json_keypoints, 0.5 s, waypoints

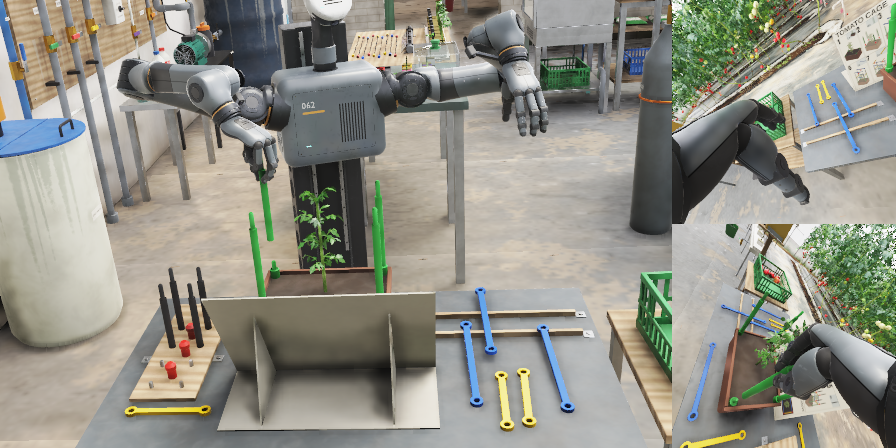R 481 -235 365, 7 3 -100, 71 70 7, 5, tips 17 35 123, 24 55 124, 6 58 125, -14 43 57. L 494 351 405, 0 0 -100, -100 0 0, 96, tips 17 13 122, 29 -106 123, 6 -107 125, -18 -107 121. Base. Camera 2014 -355 910, -90 16 -40, 21 97 -8
{"right": {"points": [472.5, -238.4, 485.2, 472.0, -243.9, 364.6, 489.7, -226.5, 366.3], "thumb": [17.2, 34.7, 123.3], "index": [24.2, 54.7, 123.9], "middle": [5.6, 57.5, 124.8], "ring": [-13.6, 43.2, 56.5]}, "left": {"points": [494.0, 351.1, 525.1, 436.0, 351.2, 405.1, 552.0, 351.2, 405.0], "thumb": [16.8, 12.6, 122.0], "index": [29.1, -106.0, 123.5], "middle": [5.6, -106.9, 124.6], "ring": [-18.0, -107.0, 121.0]}, "base": [0.0, 0.0, 0.000]}

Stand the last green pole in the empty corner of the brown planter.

{"right": {"points": [473.4, -237.8, 448.6, 473.9, -242.3, 328.2, 487.9, -228.1, 329.4], "thumb": [19.2, 60.3, 112.2], "index": [23.2, 44.6, 119.8], "middle": [5.6, 39.5, 115.5], "ring": [-13.5, 43.3, 56.6]}, "left": {"points": [493.8, 351.4, 525.1, 435.7, 351.4, 405.1, 551.7, 351.5, 405.1]}, "base": [-0.1, 0.0, 0.000]}
